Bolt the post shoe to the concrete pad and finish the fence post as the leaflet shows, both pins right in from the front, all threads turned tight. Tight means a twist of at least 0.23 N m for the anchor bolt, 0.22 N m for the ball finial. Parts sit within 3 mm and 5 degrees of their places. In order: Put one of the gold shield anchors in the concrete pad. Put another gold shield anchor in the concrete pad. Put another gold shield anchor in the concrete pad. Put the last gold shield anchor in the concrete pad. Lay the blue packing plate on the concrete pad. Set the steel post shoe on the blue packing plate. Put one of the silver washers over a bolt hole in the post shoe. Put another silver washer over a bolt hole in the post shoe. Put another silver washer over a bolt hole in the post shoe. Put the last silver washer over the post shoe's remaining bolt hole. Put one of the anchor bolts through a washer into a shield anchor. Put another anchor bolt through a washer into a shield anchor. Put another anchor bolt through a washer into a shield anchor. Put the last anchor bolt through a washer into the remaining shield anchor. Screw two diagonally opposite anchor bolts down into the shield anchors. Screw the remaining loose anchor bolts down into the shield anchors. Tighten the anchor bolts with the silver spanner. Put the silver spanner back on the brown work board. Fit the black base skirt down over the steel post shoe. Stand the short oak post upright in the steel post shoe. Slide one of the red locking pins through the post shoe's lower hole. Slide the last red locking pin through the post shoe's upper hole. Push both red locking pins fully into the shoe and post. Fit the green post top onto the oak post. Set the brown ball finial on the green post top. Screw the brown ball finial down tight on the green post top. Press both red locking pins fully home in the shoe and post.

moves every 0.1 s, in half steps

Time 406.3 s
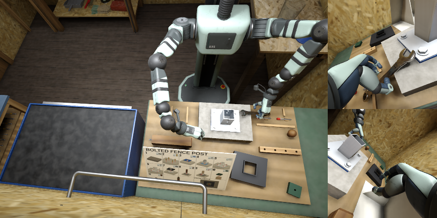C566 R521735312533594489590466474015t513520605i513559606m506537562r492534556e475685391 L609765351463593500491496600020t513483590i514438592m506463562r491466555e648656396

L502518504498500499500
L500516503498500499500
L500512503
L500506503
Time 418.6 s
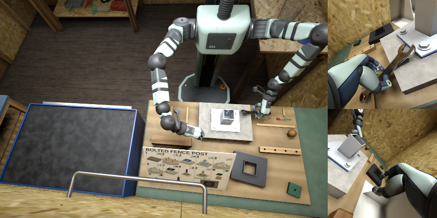C566 R521735312533594489590466474015t513520605i513559606m506537562r492534556e475685391 L609768351465593502491495599006t515475591i515449592m506463557r491466551e647658393

L500484503m500500497r500500498
L500488503
Lm500500498r500499498
hold
Lm500499498r500499498
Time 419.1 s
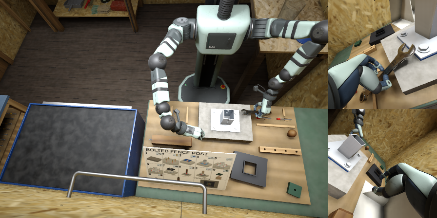C566 R521735312533594489590466474015t513520605i513559606m506537562r492534556e475685392 L609766351464593502491495599006t515475591i515449592m506463554r491466549e647656395

hold
hold
L499480504500500497500
L498464509499498492500
L493468515500492482500
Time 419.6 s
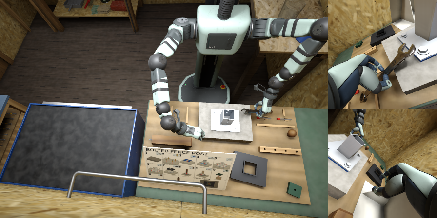C566 R521735311533594489590466474015t513520605i513559606m506537562r492534556e475685392 L609763352467594501490495599007t514475591i515449592m506462553r491465547e644652397

L487480521501488474500
L485486521501488469500
L485490521499488467500
L486494522499488470500
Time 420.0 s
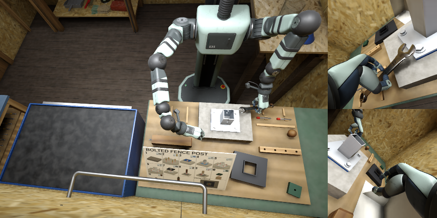C566 R521735312533594489590466474015t513520605i513559606m506537562r492534556e475685391 L607760356488599499481498598007t514475591i515449592m506462553r491465547e618644396

L489498522501488472500
L495508515500492482500
L499518507499496492500
L502514501
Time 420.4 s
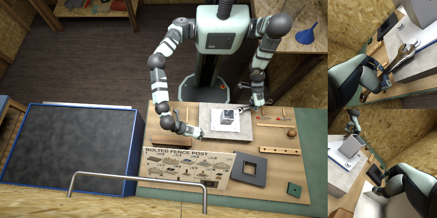C566 R521735312533594489590466474015t513520605i513559606m506537562r492534556e475685392 L606761359503600499475502597007t514475591i515449592m506462553r491465547e598646396

hold
hold
hold
hold
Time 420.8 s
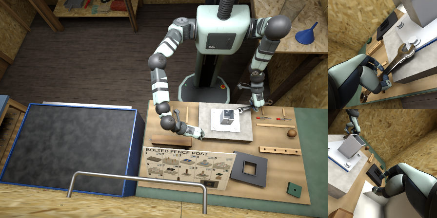C566 R521735312533594489590466474015t513520605i513559606m506537562r492534556e475685392 L606762359503600499475502597007t514475591i515449592m506462553r491465547e597647395

hold
hold
hold
hold
hold
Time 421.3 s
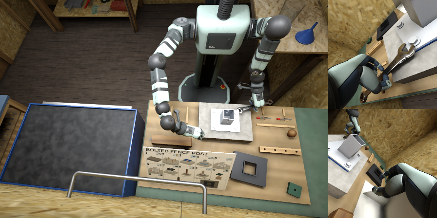C566 R521735312533594489590466474015t513520605i513559606m506537562r492534556e475685392 L606762359503600499475502597007t514475591i515449592m506462553r491465547e597646395

L502500504
hold
hold
L502498501
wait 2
L499500502
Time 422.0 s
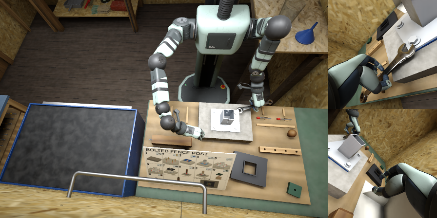C566 R521735312533594489590466474015t513520605i513559606m506537562r492534556e475685392 L606762359503600499475502597007t514475591i515449592m506462553r491465547e597647395

L496500502499498502500
L494500500
L496500499
L496498499
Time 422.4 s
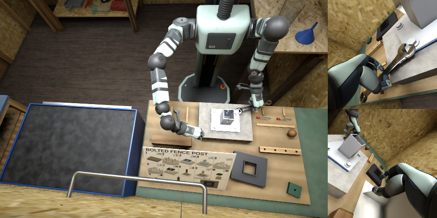C566 R521735312533594489590466474015t513520605i513559606m506537562r492534556e475685392 L605763358502600498474502597007t514475591i515449592m506462553r491465547e596647395

L497498500
L498498499
hold
L503498500
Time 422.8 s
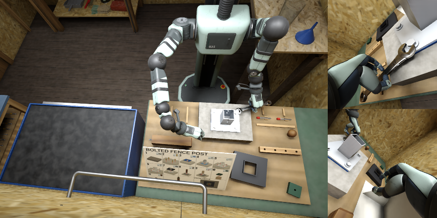C566 R521735312533594489590466474015t513520605i513559606m506537562r492534556e475685392 L604763358502600498474502597007t514475591i515449592m506462553r491465547e596647395

L503498497
L502498494500506500500
L502498491500512500500
L502498489500514500500
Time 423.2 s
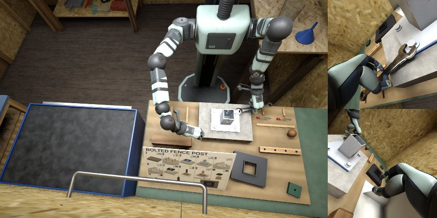C566 R521735312533594489590466474015t513520605i513559606m506537562r492534556e475685392 L605762356503600498479502598007t514475591i515449592m506462553r491465547e599647394

L502498489500516500500
L500498487500518500500
L499498489500518500500
L498498493
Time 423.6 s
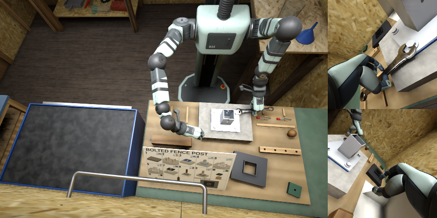C566 R521735312533594489590466474015t513520605i513559606m506537562r492534556e475685392 L605763353503600498492502600007t514475591i515449592m506462553r491465547e607647393

hold
L500498503
hold
hold
hold
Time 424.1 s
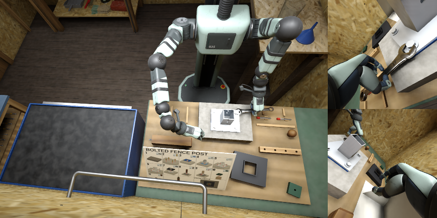C566 R521735312533594489590466474015t513520605i513559606m506537562r492534556e475685392 L605763353503600498493502600007t514475591i515449592m506462553r491465547e607647393

L498498499500504500500t502490495i502510494r500499500
L495498496500508500500t502488494i502512493
L494498495500508500500t502487494i502513493
L493498496499506502500
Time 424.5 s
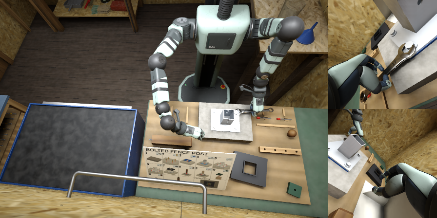C566 R521735312533594489590466474015t513520605i513559606m506537562r492534556e475685392 L604763352503600498497502600007t514475591i515450592m506462553r491464547e609647393

L493498499
L494498500500502500500
L497498497500506500500
L498498493500512500500
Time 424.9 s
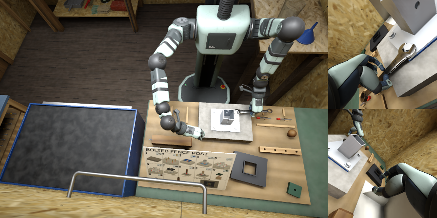C566 R521735312533594489590466474015t513520605i513559606m506537562r492534556e475685392 L603763351502600498500502600007t516475591i517450592m506462553r491464547e610647392

L499498489500518500500
L499498486500522500500
L497498482500526500500
L496498480497530500500
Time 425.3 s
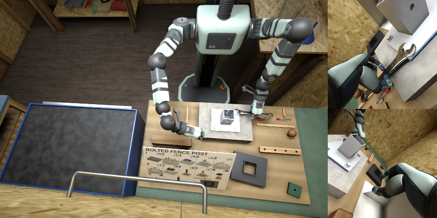C566 R521735312533594489590466474015t513520605i513559606m506537562r492534556e475685392 L602763347502600498516502599007t516476591i517450592m506462553r491464547e617648392

L494496479497532500500
L493496478500532500500
L491498479500532500500
L492498482500532500500
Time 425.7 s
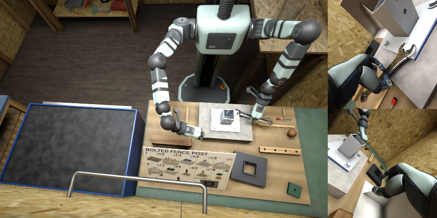C566 R521735312533594489590466474015t513520605i513559606m506537562r492534556e475685392 L601763342501600497539503592007t516476591i517450593m506462553r491464547e625651390

L491498487500524500500
L494498492500516500500
L495498496
hold
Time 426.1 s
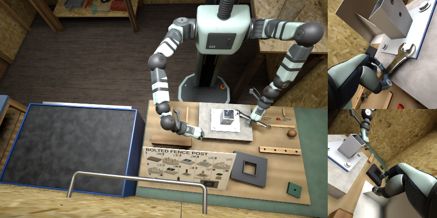C566 R521735312533594489590466474015t513520605i513559606m506537562r492534556e475685392 L600763340501600497551502586007t516476591i517450593m506462553r491464547e628652389

hold
L491496492497516500500
L487496484497530500500
L491498489500522500500
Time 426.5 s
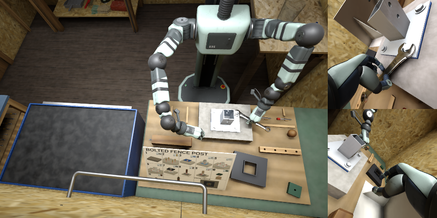C566 R521735312533594489590466474015t513520605i513559606m506537562r492534556e475685392 L598762338500600496561503579007t516476591i517450593m506462553r491464547e629654389

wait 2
Lt501486492
hold
L497498500
hold
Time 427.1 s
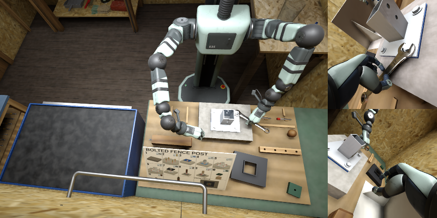C566 R521735312533594489590466474015t513520605i513559606m506537562r492534556e475685392 L598763337500600496563503578007t516476591i517451593m506462553r491464547e629654388

L494498498500508500500
L491498495500514500500
L493498496500510500500
L496496499
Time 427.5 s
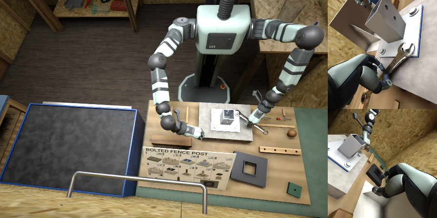C566 R521735312533594489590466474015t513520605i513559606m506537562r492534556e475685391 L597763337500600496568503573007t516476591i517451593m506462553r491464547e629655388

hold
hold
hold
L494498498500506500500
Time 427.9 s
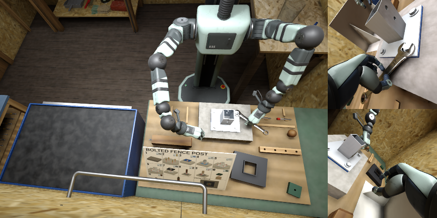C566 R521735312533594489590466474015t513520605i513559606m506537562r492534556e475685392 L597763336500600496569503573007t516476591i517451593m506462553r491464547e629655388

L491498495500510500500
L493498496500508500500
hold
hold
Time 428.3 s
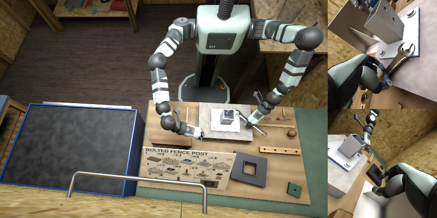C566 R521735312533594489590466474015t513520605i513559606m506537562r492534556e475685392 L596763336500600496572503569007t516476591i517451593m506462553r491464547e629656387

L493496499499506502500
L493496496499510502500
L494498498
L494498500500502500500
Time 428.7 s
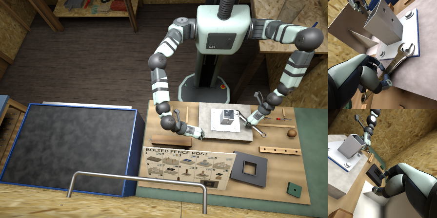C566 R521735312533594489590466474015t513520605i513559606m506537562r492534556e475685392 L596763335499600496575503566007t516476591i517451593m506462553r491464547e629657386

hold
hold
L493496499500504500500
L491496498500508500500
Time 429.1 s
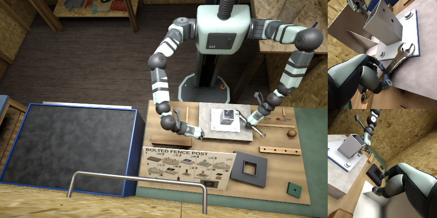C566 R521735312533594489590466474015t513520605i513559606m506537562r492534556e475685392 L595763335499600496577503564007t516476591i517451593m506462553r491464547e629657386

hold
hold
hold
L493498499500504500500
L491498498500506500500
